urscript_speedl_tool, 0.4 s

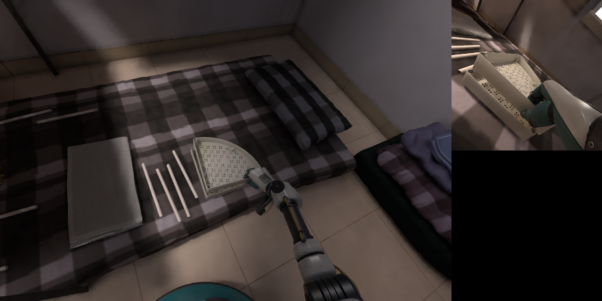R 207 803 335, -17 95 26, -53 -30 79, 0, tips 15 41 124, 19 54 126, 3 51 124, -13 47 121, -28 50 110. Base. Head -16 31. Camera 1019, 12 85 50, 99 -14 0

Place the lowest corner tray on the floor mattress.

speedl(in_tool([0.001, 0.026, -0.080, 0.00, 0.00, 0.00]), a=5)
rq_move(255)
set_thumb([0.000, 0.000, 0.000])
set_index([0.000, 0.000, 0.000])
set_middle([0.000, 0.000, 0.000])
set_ring([0.000, 0.000, 0.000])
set_little([0.000, 0.000, 0.000])
set_base([0.000, 0.000, 0.000])
set_head([0.00, 0.00])
